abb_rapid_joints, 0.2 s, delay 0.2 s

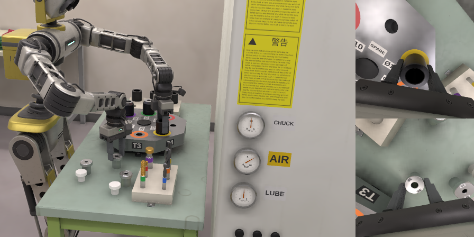R joints 71 53 -100 122 -114 75 -72, 328 -189 50, 1 0 -100, -56 -83 0, 43. L joints 81 4 -94 70 -97 82 -87, 473 -33 107, 0 0 -100, 44 -90 0, 51. Torso joints 472. Base. Camera 668 -1637 767, -8 93 -36, 99 10 5
T_ROB_R: MoveAbsJ [71.1,53.2,-100.4,122.4,-114.1,75.3,-72.2], vmax, fine, tool0;
T_ROB_R: g_MoveTo 42.9;
T_ROB_L: MoveAbsJ [80.8,3.7,-94.4,69.7,-96.9,82.0,-87.4], vmax, fine, tool0;
T_ROB_L: g_MoveTo 51.1;
Set_torso [471.6];
Set_base [0.0,0.0,0.0];

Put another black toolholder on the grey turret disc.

T_ROB_R: MoveAbsJ [71.0,53.5,-100.3,122.3,-113.8,75.0,-72.6], vmax, fine, tool0;
T_ROB_R: g_MoveTo 32.6;
T_ROB_L: MoveAbsJ [81.7,4.4,-93.9,71.1,-96.1,82.9,-86.8], vmax, fine, tool0;
T_ROB_L: g_MoveTo 41.2;
Set_torso [470.7];
